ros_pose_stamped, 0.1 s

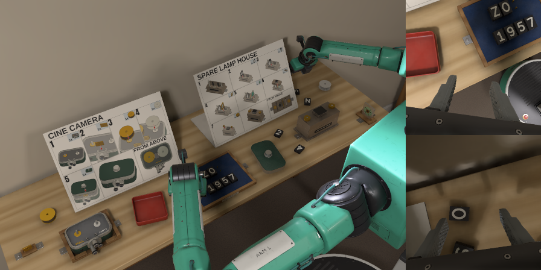R 742 -415 54, 38 -9 -92, -24 -97 0, 78. L 493 393 150, 26 -25 -93, -69 -72 1, 52. Base. Camera -171 884 1298, 53 -44 -73, -65 -76 -2
right_pose: {position: {x: 0.7415, y: -0.4148, z: 0.0537}, orientation: {x: 0.973, y: -0.120, z: 0.196, w: 0.023}}
right_gripper: {position: 0.0784}
left_pose: {position: {x: 0.4929, y: 0.3928, z: 0.1498}, orientation: {x: 0.912, y: -0.367, z: 0.169, w: 0.071}}
left_gripper: {position: 0.0515}
base: {forward: 0.0000, left: 0.0000, turn_left: 0.000}

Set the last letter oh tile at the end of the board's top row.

right_pose: {position: {x: 0.7462, y: -0.4156, z: 0.0402}, orientation: {x: 0.974, y: -0.112, z: 0.196, w: 0.021}}
right_gripper: {position: 0.1057}
left_pose: {position: {x: 0.4931, y: 0.3928, z: 0.1497}, orientation: {x: 0.912, y: -0.367, z: 0.169, w: 0.071}}
base: {forward: -0.0001, left: -0.0002, turn_left: 0.000}
